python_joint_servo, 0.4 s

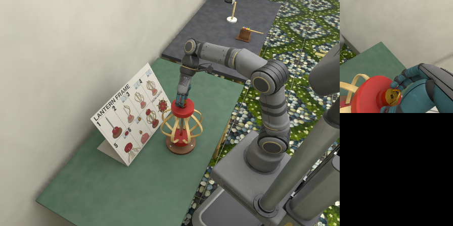R joints -24 14 -24 94 40 88 -116, 413 115 304, 0 0 -100, -31 95 0, 34, tips 13 16 105, 20 62 105, 5 62 105. Torso joints 583. Base. Camera -57 639 1066, 46 -44 -77, -69 -72 0
arm.servo_j([-0.410, 0.239, -0.420, 1.649, 0.701, 1.529, -2.021])
arm.gripper.move(0.034)
arm.move_thumb(0.013, 0.016, 0.105)
arm.move_index(0.020, 0.062, 0.105)
arm.move_middle(0.005, 0.062, 0.105)
torso.move(0.583)
base.move(0.000, 0.000, 0.000)

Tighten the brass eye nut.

arm.servo_j([-0.367, 0.465, -0.301, 1.337, 0.524, 1.889, -2.490])
arm.gripper.move(0.033)
arm.move_thumb(0.012, 0.016, 0.104)
